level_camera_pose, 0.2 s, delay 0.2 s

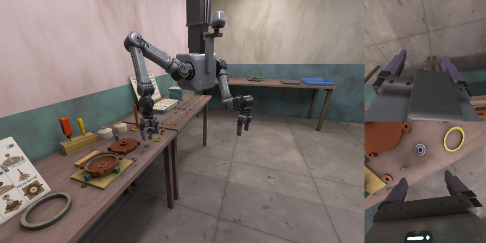R -209 473 944, 2 100 3, 67 -3 74, 94. L 396 506 1032, 0 100 0, -70 0 -71, 94. Base. Camera 1374, -1 38 93, 100 3 0
R448618486502600503567497574094 L599626508500600500430500429094 B500500500

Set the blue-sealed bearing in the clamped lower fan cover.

R438624493501600501567499574094
